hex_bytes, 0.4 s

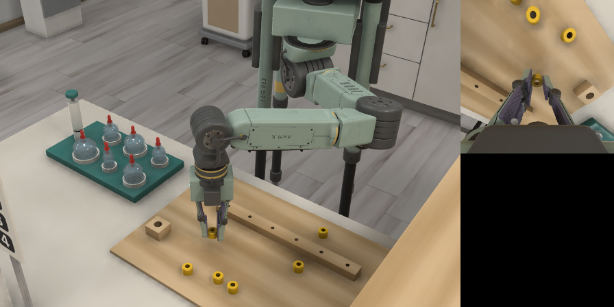R -35 826 891, 0 100 0, -100 0 -6, 19. Camera 883, 0 58 81, 100 0 0

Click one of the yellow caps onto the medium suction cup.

4D9AA2637800800800FFF
